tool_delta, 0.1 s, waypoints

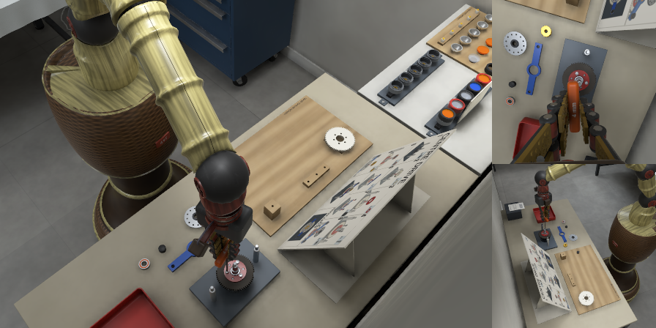R -30 835 354, 0 100 -1, 88 0 -48, 14. Base. Camera 1039, 1 83 56, 100 -1 0

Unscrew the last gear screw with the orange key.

R499500501500500608486 B500499500
